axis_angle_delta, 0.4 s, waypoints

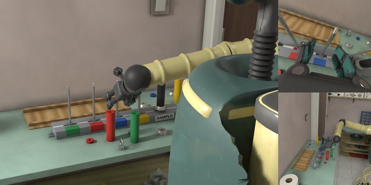R 760 28 105, 76 0 -64, 0 -100 0, 62. Base. Camera -543 507 709, 85 -37 -38, -39 -92 2

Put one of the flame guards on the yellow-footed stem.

position: -3.6 -2.4 1.9; rotation: 0.30 0.76 -0.57 2.5
base: 0.0 0.0 0.0
